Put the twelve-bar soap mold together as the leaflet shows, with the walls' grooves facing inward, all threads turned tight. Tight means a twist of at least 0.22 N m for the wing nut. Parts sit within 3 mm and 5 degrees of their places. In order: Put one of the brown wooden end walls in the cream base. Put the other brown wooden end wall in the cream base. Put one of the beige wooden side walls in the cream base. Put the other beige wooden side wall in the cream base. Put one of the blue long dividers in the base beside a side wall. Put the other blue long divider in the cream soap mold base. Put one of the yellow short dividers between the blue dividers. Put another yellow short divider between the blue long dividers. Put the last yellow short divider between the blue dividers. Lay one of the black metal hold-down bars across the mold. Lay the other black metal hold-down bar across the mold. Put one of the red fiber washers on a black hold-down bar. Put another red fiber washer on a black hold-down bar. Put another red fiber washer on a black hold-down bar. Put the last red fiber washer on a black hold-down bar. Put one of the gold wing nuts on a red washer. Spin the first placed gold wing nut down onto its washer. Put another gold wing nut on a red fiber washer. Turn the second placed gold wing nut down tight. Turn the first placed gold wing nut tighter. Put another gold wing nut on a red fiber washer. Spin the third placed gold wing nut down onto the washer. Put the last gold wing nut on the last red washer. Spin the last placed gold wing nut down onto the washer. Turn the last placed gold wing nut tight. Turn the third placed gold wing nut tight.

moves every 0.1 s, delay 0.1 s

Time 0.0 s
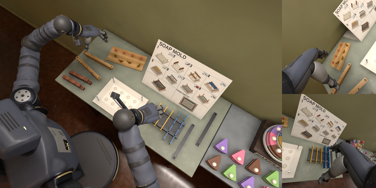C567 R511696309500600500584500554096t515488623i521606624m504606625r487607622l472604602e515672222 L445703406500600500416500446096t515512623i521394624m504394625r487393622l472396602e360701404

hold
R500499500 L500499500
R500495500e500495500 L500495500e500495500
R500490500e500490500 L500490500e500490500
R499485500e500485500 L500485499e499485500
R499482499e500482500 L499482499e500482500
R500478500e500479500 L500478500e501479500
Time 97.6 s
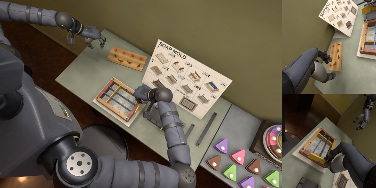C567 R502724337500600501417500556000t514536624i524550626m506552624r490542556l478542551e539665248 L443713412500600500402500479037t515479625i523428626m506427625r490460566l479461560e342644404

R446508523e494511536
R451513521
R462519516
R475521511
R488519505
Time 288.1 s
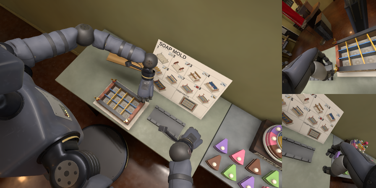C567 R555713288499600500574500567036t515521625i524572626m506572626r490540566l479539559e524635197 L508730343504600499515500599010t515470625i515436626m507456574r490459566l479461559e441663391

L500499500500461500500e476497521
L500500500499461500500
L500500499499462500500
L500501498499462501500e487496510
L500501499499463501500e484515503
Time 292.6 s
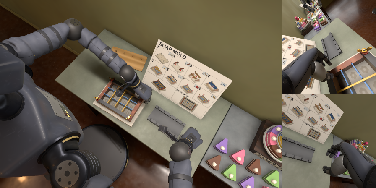C567 R555713288499600500574500567036t515521625i524572626m506572626r490540566l479539559e524635197 L508742343498600499414499551021t506483626i516440626m506456574r490460566l479461559e427667400

L500500499t504491500
L501497499500508500500t506487500
L501494499500520499500t507487499
L502493500501528498500t506488499
L503495500500531499500t503487498
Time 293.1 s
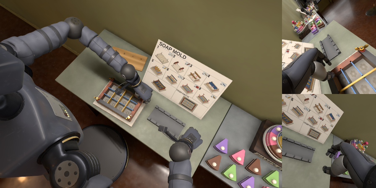C567 R555713288499600500574500567036t515521625i524572626m506572626r490540566l479539559e524635197 L507741343498600500422499562014t513477626i516440626m506456574r490460566l479461559e429664400

L504496499500532499500t500487497e508513488
L503498499500536499500t496489497e510520482
L502500501500544500500t494493497
L500501501499550501500t495500499
R500500501 L500500500499551501500t498504501
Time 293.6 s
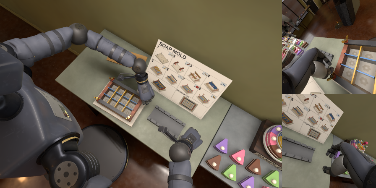C567 R555713288499600500574500567036t515521625i524572626m506572626r490540566l479539559e524635197 L508740343500600501484499599000t516461623i516440626m506456574r490460566l479461559e439669389

L499500499500551500500t500506502
L499499499500551500500
L499499500499552499500e536488452
L499499501497552497500
L499499503493546494500
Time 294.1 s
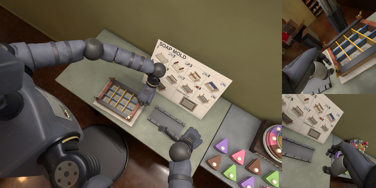C567 R555713288499600500574500567036t515521625i524572626m506572626r490540566l479539559e524635197 L508740342501600497570501571003t515466624i516440626m506456574r490460566l479461559e457665367

L499501504488536493500
L499501504488524494500
L499501502493512497500
hold
hold
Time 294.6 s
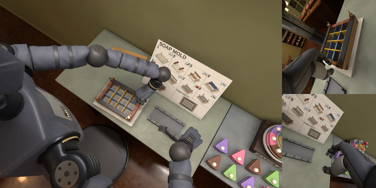C567 R555713288499600500574500567036t515521625i524572626m506572626r490540566l479539559e524635197 L508740343506598479595501531003t515466624i516440626m506456574r490460566l479461559e458665363

hold
L500500499506493502500t500504500i500496500
L500499498510486504500
L500499498509483504500
L500498499506485502500
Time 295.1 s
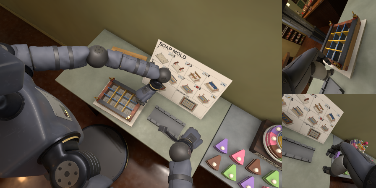C567 R555713288499600500574500567036t515521625i524572626m506572626r490540566l479539559e524635197 L508740343504599488592501540007t515469624i516438626m506456574r490460566l479461559e458665363

L500493500503491501500e498495510
L500486501i499500500e499491511
L500481502500498500500e498490514
L500479502500496500500e496491516
L499485503500488500500e492495520
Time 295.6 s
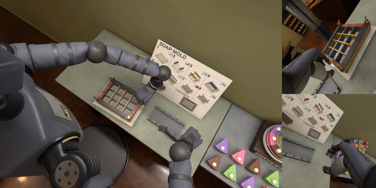C567 R555713288499600500574501567036t515521625i524572626m506572626r490540566l479539559e524635197 L508735343504600494584500554009t515470624i515436626m506456574r490460566l479461559e457662368

L499493503500478500500e488500524
L499498503500469501500e482504528
L499498503500464501500
L500498503500461500500
L500499503500460500500
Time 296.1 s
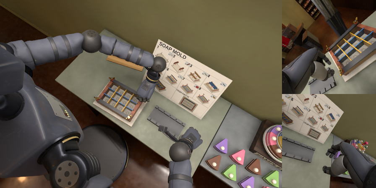C567 R555713288499600500574501567036t515521625i524572626m506572626r490540566l479539559e524635197 L508730344504600497554500584009t515470624i515436626m506456574r490460566l479461559e449662382

L499500502500459501500e470504530
L499500502499459501500
L500500502500460500500
L500501502500460500500e475494522
L500501502499461501500
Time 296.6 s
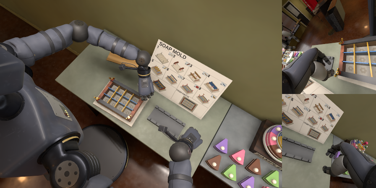C567 R555713288499600500574500567036t515521625i524572626m506572626r490540566l479539559e524635197 L508730346504600501483500599009t515470624i515436626m506456574r490460566l479461559e433664397

L500501502499461501500
L500502501499462500500e485498510
L500501501499463500500e481517503
L500502502499462501500e481530497
L501502504499460501500
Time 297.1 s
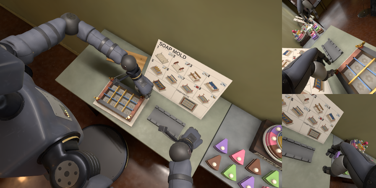C567 R555713288499600500574500567036t515521625i524572626m506572626r490540566l479539559e524635197 L508731347502600502423500564009t515470624i515436626m506456574r490460566l479461559e424664403

L501502503500459500500
L501502503500459500500
L501503502500459500500
L501503502500459500500
L500504502500459500500
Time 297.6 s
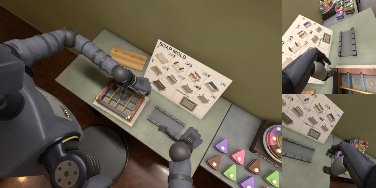C567 R555713288499600500574500567036t515521625i524572626m506572626r490540566l479539559e524635197 L508732348500600501400500496009t515470624i515436626m506456574r490460566l479461559e419679396

L500505503500459500500e515517474
L500505502500462500500e518510476
L500505502500467501500e517509476
L500507501500475501500e512510479
L500509501501483500500e507509484
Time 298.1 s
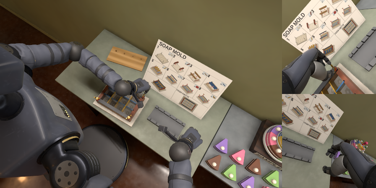C567 R555713288499600500574500567036t515521625i524572626m506572626r490540566l479539559e524635197 L508735349500600499429499429009t515470624i515436626m506456574r490460566l479461559e427689382

L499512500501491500500e503506490
L499513500
L498514500i500498500
L498514499499500502500
Li500497501
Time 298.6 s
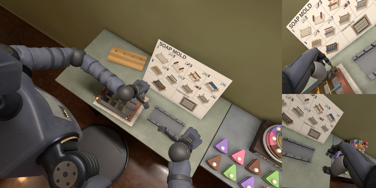C567 R555713287500600500574500567036t515521625i524572626m506572626r490540566l479539559e524635197 L509737350502600501438502421009t515471624i515438625m506456574r490460566l479461559e428691379

Li500495501
Lt500495499i500500501
L497518499498510504500t501491498i501505499m500501497r500500497l500500498
L496523500498522505500t501488497i501508498m500500497l501500497
L496526500498534505500m500500497r500500497
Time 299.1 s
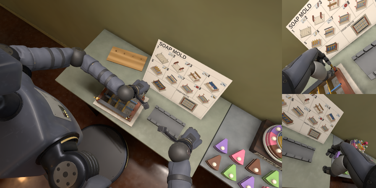C567 R555713287500600500574500567036t515521625i524572626m506572626r490540566l479539559e524635197 L508737350502600501435501424009t516471624i515438624m506456574r490460566l479461559e427690380

L497526499498543504500m500500497r500500497l501499497e480486530
L497526498498549504500m500500497r500500497e482480532
L497525501499550503500e486477530
L499509506499548500500m500500497r500500497l500500498e495469528
L496504508499547500500t494498500i500502500m500500497l500500498
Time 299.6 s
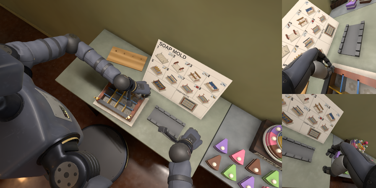C567 R556714287499600500574501567036t515521625i524572626m506572626r490540566l479539559e524635197 L508743347497600499400497498000t523459621i517445622m507456569r490460561l479460555e420678397

L496502510499542499500m500500497r500499497l500500498
R500500503 L500502511499533499500t492501501i500502500m500500497l500499498
L502502511499518500500m500500497r500499498
Lt491500500i500503499r500499498
L503500508500501499500t493511504i499494503m500501507r500501506l501501505
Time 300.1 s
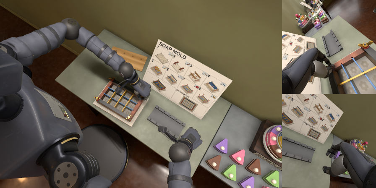C567 R555713287499600500574500567036t515521625i524572626m506572626r490540566l479539559e524635197 L506743347497600499414498550000t525457621i517446623m507456564r490459557l478459552e424667401

Lt491513504
R500501500 L503500506t490513503i499493503l500501505
R501501500 Lt493505500i498492502r500501503
Li498491502m499500502r500500502l500500502
Lt493501500i498490502m499500502r500500502
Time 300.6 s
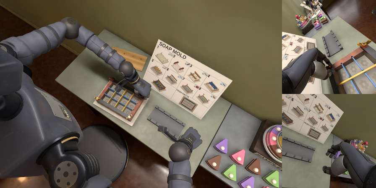C567 R555713287499600500574500567036t515521625i524572626m506572626r490540566l479539559e524635197 L506743348497600498414499551003t518468625i517445624m507457571r490461564l478460557e424667402

Li498490502m500500502
L500501501500500500500t492500500i498493502m500500502r500499501l500500501
Lt491500500i500501500
Lt492499499i501504499
Lt493499499
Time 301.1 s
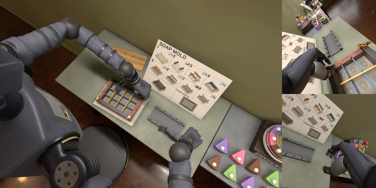C567 R555713288499600500574500567036t515521625i524572626m506572626r490540566l479539559e524635197 L506743347497600498414498551008t516469625i515435627m506457574r490460566l479460559e424667401

Lt493498499
L501500501500500500500i500501500
L501500501
Lt494498499
Lt495497499
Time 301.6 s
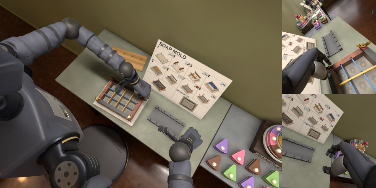C567 R555713288499600500574500567036t515521625i524572626m506572626r490540566l479539559e524635197 L506743347497600498414498550005t514468625i516439626m506457574r490459566l478460559e424667401

Lt495498499
Lt495507499i499491500
Lt496512499i499488500
Lt496514499
Lt497513499
Lt497511499
hold
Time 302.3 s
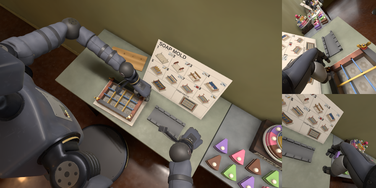C567 R555713287499600500574500567036t515521625i524572626m506572626r490540566l479539559e524635197 L506743347497600498414498550021t514478624i515428626m506457575r490459566l478460559e424667401

Lt497505500
Lt497503501
Lt497502501
Lt498500501
L500499503t498499501
L501497504t498498501
L501492504
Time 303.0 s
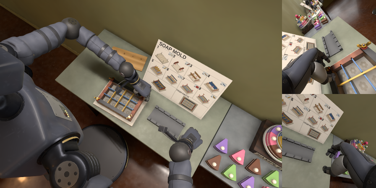C567 R555713287499600500574500567036t515521625i524572626m506572626r490540566l479539559e524635197 L506743347497600498414498550026t514483624i515428626m506457575r490459566l478460559e424667401

L501486504500501499500t497498500
L501483503t497498500
L500485500t501498500
L500488500t502498500
L500492500
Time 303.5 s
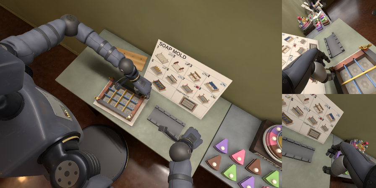C567 R555713288499600500574500567036t515521625i524572626m506572626r490540566l479539559e524635197 L507736348497600498414499551023t513480625i515428626m506457575r490459566l478460559e423663404

L500496500
Lt501500500
hold
hold
L500494500t500494500i500506500
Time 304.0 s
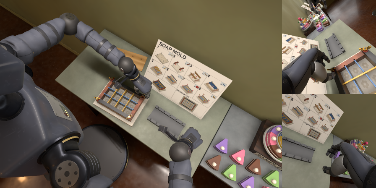C567 R555713288499600500574500567036t515521625i524572626m506572626r490540566l479539559e524635197 L507734348497600498414499551022t515479625i515428626m506457575r490459566l478460559e423663404

L500488500500499500500
L500489501500492500500t500494500i500506500
L500495502501484500500t500497499i500503499
L500499501501474500500t501493498i501507498m500500498r500500499l500500499
L501499501500466500500t500498499i500503499m500499500r499500500l500501500
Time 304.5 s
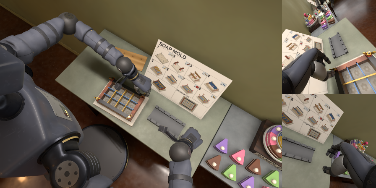C567 R555713288499600500574500567036t515521625i524572626m506572626r490540566l479539559e524635197 L507731349498600498407498536012t515472624i515434625m506457574r490459566l478460559e422663404

L501500501500461499500t500495499i500506499m500500499r500500499l501500499
L501501502501459499500t501493498i501507498m500500497r500500497l501500497e504526483
L501502501501458500500t501491498i501508498
L501502501501458500500t499503501i499496501m500500501r500500502l500500502
L501503500501459500500t499504502i499496502r500500503l500500503e518520472
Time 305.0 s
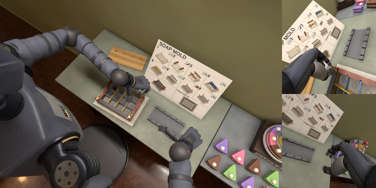C567 R555713288499600500574500567036t515521625i524572626m506572626r490540566l479539559e524635197 L507731350500600497406499465000t516463622i517444623m506457571r490460563l479460556e422676397

L501503501501459500500t499507502i499493502m500500502r500500502l500500502
L500504501501459501500m500499501r500500501l500500501
L500505500501459501500e522515464
L500505500501459501500m500500501e523512464
L500505500501460501500e522509464
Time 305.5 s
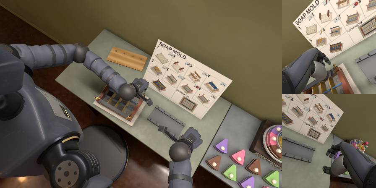C567 R555713288499600500574500567036t515521625i524572626m506572626r490540566l479539559e524635197 L508733350501600499456499410009t515470624i515436625m506456574r490460566l479461560e432686381

L500505500501464501500e522499472
L500505500501470501500e522489483
L501507501500478501500e518488491
L500509501500486500500e512492494
L500511500500494500500e506495497
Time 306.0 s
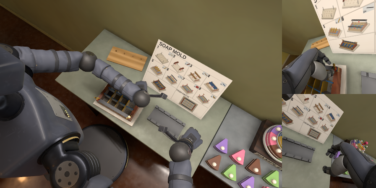C567 R555713288499600500574500567036t515521625i524572626m506572626r490540566l479539559e524635197 L508736351500600500509500400008t515470624i515436625m506457574r490460566l479461560e443685369

L500512500e503497499
L499508501500500500500
hold
hold
L500500500
L500500500500502500500t500497500i500503500
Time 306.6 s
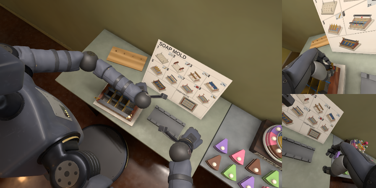C567 R555713288499600500574500567036t515521625i524572626m506572626r490540566l479539559e524635197 L508740351500600500513500401008t515470624i515436625m506457574r490460566l479461560e444683369

L500501499500512500500i500502500e499494511
L500501500500524500500t501493498i501506498m500500497r500500498l500500498
L500500501499536500500t500499500i499500500m499500500r499500500l501500500
L500500501499544500500t500497499i500504499m500500499r500500499l500500499e484485537
L500499500500548500500t500493498i501507498m500500497r500500497l500500498
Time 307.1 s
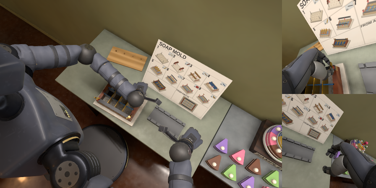C567 R555713288499600500574500567036t515521625i524572626m506572626r490540566l479539559e524635197 L508740351500600500472500404004t516467624i515439625m506457573r490460565l479461559e441681376

L500500500500549500500t500490497i502510497l500500497
L502500499499549500500e481477535
L503500497499547500500m500500497r500500497l501499498
L503500496499537500500m500500497l501499498
L502499495499525500500
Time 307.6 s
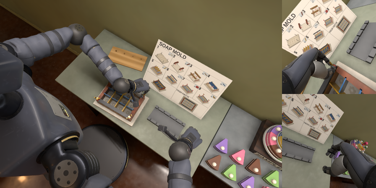C567 R555713288499600500574500567036t515521625i524572626m506572626r490540566l479539559e524635197 L507740352499600501410499457000t525463623i516440624m506456569r490460561l479460556e431670395

L502499496499519499500m500500497r500500497l500500498e496489509
L501499496499518499500e498487508
L501499496499517500500m500500497r500499497l500500498
L501499497499519500500
L500500497499531500500e504473509
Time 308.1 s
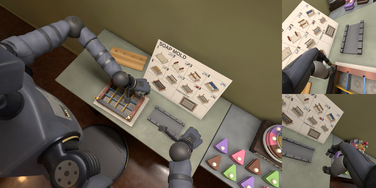C567 R555713288499600500574500567036t515521625i524572626m506572626r490540566l479539559e524635197 L508740351499600500400499493000t526462623i516441624m507456565r490459557l479460553e429662401

L500500497499540500500m500499498r499499499l500499499e515456506
L500499498499532500500
L500499497499518500500
L499499496499511500500r500499499l500499499
L498499496499510500500
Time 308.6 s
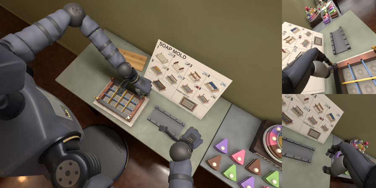C567 R556713288499600500574501567036t515521625i524572626m506572626r490540566l479539559e524635197 L508740351499600500406499535000t534459621i516441624m507455563r490458557l478459552e434647402

L499499499500500500500
hold
hold
hold
hold
L499499498500492500500t486499501i501508498r500499500
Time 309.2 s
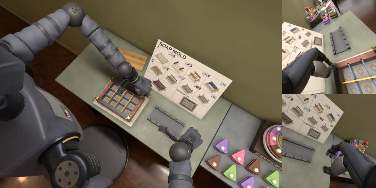C567 R555713288499600500574500567036t515521625i524572626m506572626r490540566l479539559e524635197 L508740352499600500406499534000t535458620i516441624m507455563r490458556l478458551e434648402

L499499498500482499500t484500501i501506498m500500501r500500501l501501501
L499499499500472499500t483505502i500501500m500502504r500500503l501502503e487532499
L500499500500464499500t486510503i499496501m500501506r500502508l501503506
L501499501501461499500t487510503i499495501m500501510r500501506l500501505e502528487
L500500503501461500500t489510502i499494501r500501503l500501503
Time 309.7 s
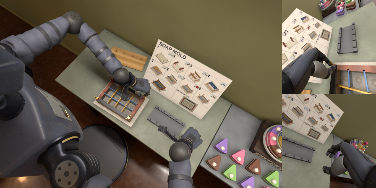C567 R555713287499600500574500567036t515521625i524572626m506572626r490540566l479539559e524635197 L508740350500600499401500487001t525464623i516440625m507457567r490459561l479461555e430664400

L500500503500468500500t488508501r500500502l500500502
L499500503500477500500t487505500i500499500r500500502
L499494503501488500500t488503500i500501500l500500502
L498488502501495500500t490500499r500500502e504494500
L499484500500494500500t492497499e506492500
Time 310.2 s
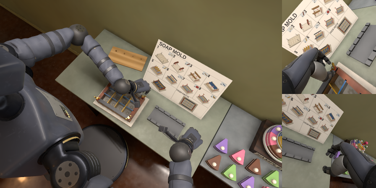C567 R555713287499600500574500567036t515521625i524572626m506572626r490540566l479539559e524635197 L508739351500600500415500447014t516475625i515435625m507457574r490459564l478461558e432670395

L500486499500489500500t495494499r500501501l501500501
L500494495500483500500t503496500
L500501493500479500500t506497500
L500507494500483501500t507498500
L500510497500489501500
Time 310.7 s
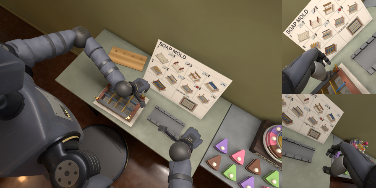C567 R555713288499600500574500567036t515521625i524572626m506572626r490540566l479539559e524635197 L508734350500600500431500428010t511471624i515436626m507457574r490460566l479461560e436671390

L499513499500495500500t502500500
L499513500e501503496
L499508501
hold
L500500500
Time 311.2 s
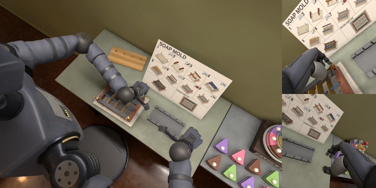C567 R555713288499600500574500567036t515521625i524572626m506572626r490540566l479539559e524635197 L508740349500600500439500421009t515470624i515436626m507457574r490460566l479461560e438674387

hold
L500500500500501500500t500496500i500504500
L500501500500509500500t501496499i501504499
L500501501501519500500t500497500i500503500
L500500501500530500500t500497499i500503499
